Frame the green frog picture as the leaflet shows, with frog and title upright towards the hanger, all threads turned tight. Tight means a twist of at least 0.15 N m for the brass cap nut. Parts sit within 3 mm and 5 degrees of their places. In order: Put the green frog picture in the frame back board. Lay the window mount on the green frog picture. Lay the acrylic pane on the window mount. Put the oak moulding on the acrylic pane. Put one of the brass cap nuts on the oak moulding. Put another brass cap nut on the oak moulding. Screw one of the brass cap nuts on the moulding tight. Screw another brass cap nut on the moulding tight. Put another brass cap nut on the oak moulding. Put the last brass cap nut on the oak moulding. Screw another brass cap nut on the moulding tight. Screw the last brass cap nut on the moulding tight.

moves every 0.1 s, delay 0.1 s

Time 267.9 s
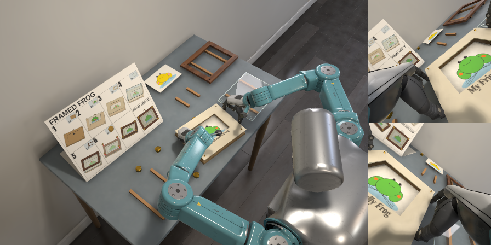C553 R551799482494600495437500578054t512500625i514594625m506544572e640749488 L503798442506600504563499423054t513500624i514406625m506457572e492733353

L502501501
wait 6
R498500499 L501500501
L501499502
R498501499
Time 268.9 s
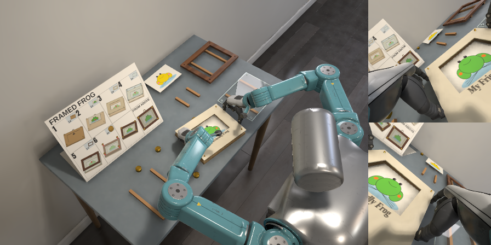C553 R551799482494600495437500578054t512500625i514594625m506544572e639749488 L503799442506600504563499423054t513500624i514406625m506457572e492733353

R498501498 L501500501
R498500497 L501500500
R499499497 L502499499
R500500497 L503499499
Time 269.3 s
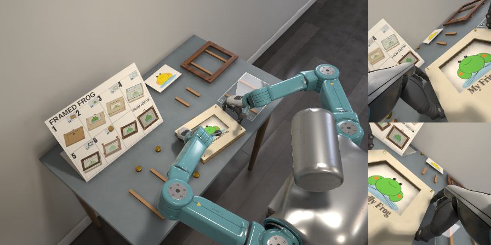C553 R551799482494600495438500578054t512500625i514594625m506544572e639749488 L503799442506600504563499423054t513500624i514406625m506457572e492734353

R500500497 L503499500
R500500498 L503500501
R500500499 L503500502
R500500500 L503500503
